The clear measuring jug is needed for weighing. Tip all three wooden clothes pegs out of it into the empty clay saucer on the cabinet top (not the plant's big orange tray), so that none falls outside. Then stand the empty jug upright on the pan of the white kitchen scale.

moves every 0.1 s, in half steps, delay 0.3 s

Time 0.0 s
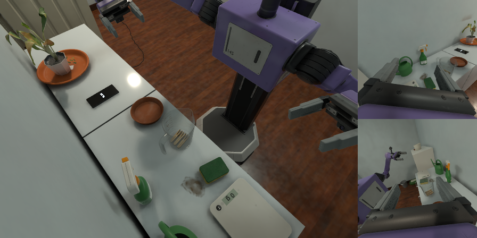C558 R455589397558515420419513443094e472603505 L563590299405522478485533593094e670637334

hold
L492498504502498498500
L480492512504494496496
L456488527508488492500
L429482545512482488497
L405482559514476486500
L391484569514474484496
L385492575514472484500
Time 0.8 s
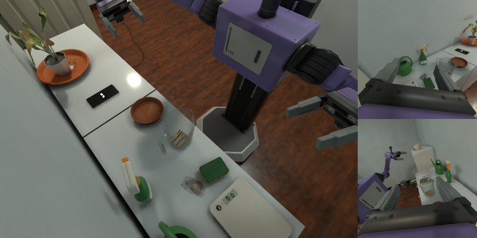C558 R455589397558515420419513443094e472603505 L560589301406525475483531594087e669632330

L385500577516472486497
L385510579516472486500
L385518579516474486496
L385526579516474486500
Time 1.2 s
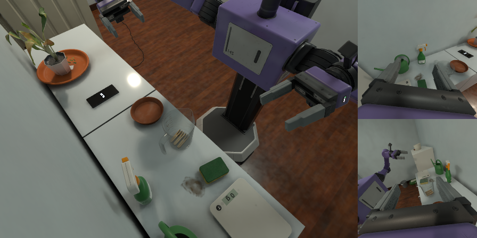C558 R455589397558515420419513443094e472603505 L543587311413536465473525593080e657611316

L385534579514476486497
L387542577514476486500
L389550577514476484496e330404518
L393560573516474484500
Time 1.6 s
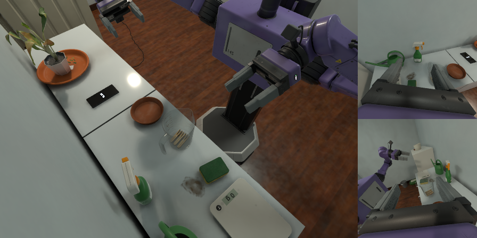C558 R455589397558515420419513443094e472603505 L525590323422546457461520590073e635589309

L397570571516474484496
L403582567516474484500
L409592561516474484497
L417604553516474484500
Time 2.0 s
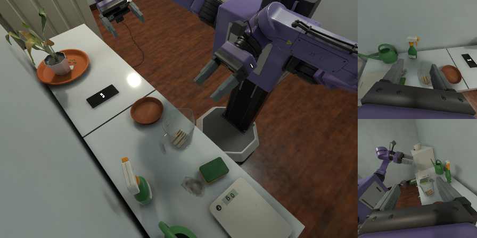C558 R455589397558515420419513443094e472603505 L508598334433555451451516586065e609575313

L427614545516474484496
L440624535518474484500
L454630525518474484497
L470618514516478486500
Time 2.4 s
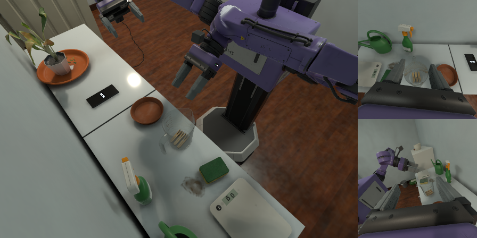C558 R455589397558515420419513443094e472603505 L494612343445565447440514579058e586573320

L482596506512482488500
L492564502
L498534500504494496500
L500514500
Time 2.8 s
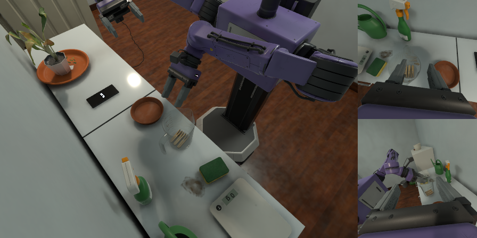C558 R455589397558515420419513443094e472603505 L486631347459574447431512571055e573579324

hold
hold
L498504498
L492526492
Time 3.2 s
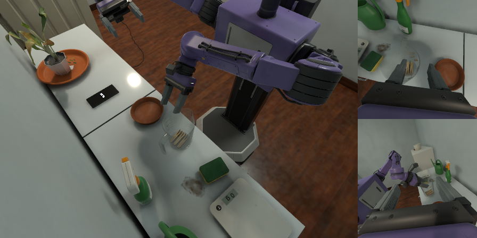C558 R455589397558515420419513443094e472603505 L486637347462576447428512569055e571581325

L484552482
L478572476
L478576472500500500485
L482564476
L488546482
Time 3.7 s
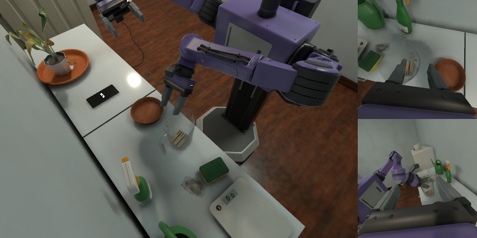C558 R455589397558515420419513443094e472603505 L484641346462576447428512569055e569584324

L492526490
hold
hold
L500502500500500500460
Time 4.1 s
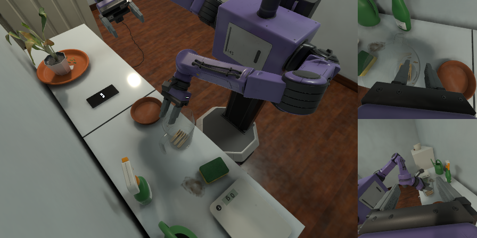C558 R455589397558515420419513443094e472603505 L481651342463576447428512569040e567589323

hold
hold
hold
L500498500
